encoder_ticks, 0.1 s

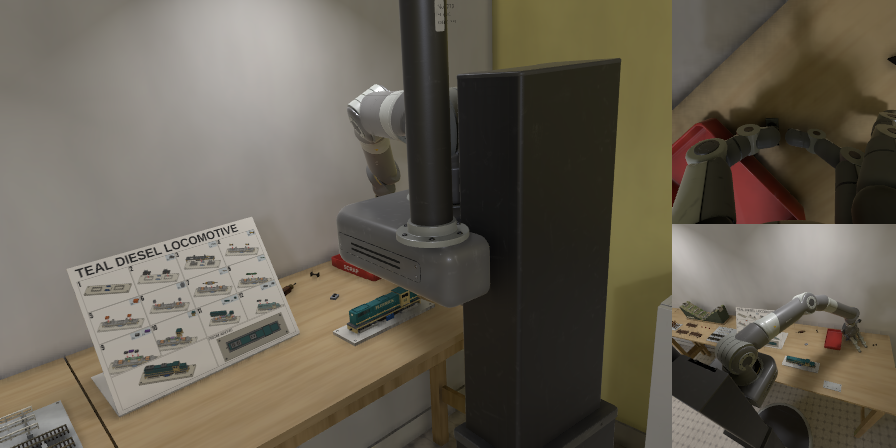R joints 16 85 -30 47 25 50 71, 737 -376 12, 16 -13 -98, -61 -79 0, 5, tips 0 -17 157, 30 122 160, 0 12 159, -30 124 158. Torso joints 962. Base. Camera -531 580 596, 82 -50 -29, -54 -84 -9
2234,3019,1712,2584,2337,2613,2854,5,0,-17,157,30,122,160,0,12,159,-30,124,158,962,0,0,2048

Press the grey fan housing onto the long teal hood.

2236,3025,1712,2577,2336,2613,2856,4,0,-16,157,30,125,157,0,12,159,-30,124,157,962,0,0,2048
